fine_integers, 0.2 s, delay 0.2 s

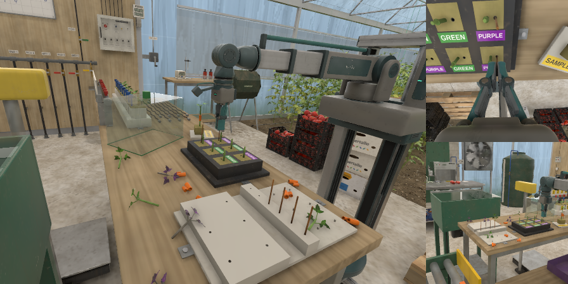R 718 -87 961, -1 0 -100, 0 -100 0, 2. Camera 1099 543 1174, -46 -81 -35, -88 47 7
71780,-8664,96103,31385,-24,-231,179

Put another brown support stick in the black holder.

71774,-8660,96100,31386,-23,-238,1600
